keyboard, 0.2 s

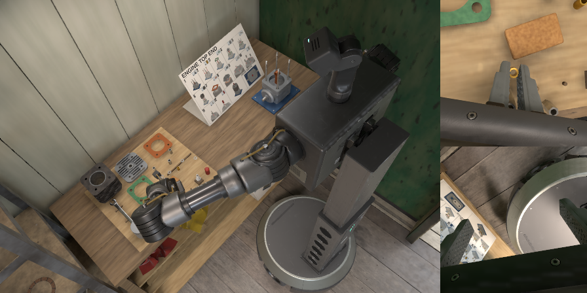R 464 1793 943, 0 100 0, 46 0 -89, 110. L -342 1430 648, -18 92 36, 90 1 44, 11. Base. Camera 2332, -8 85 52, 100 9 0

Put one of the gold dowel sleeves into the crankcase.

L> d9 r41 w21 k2 e8 x3
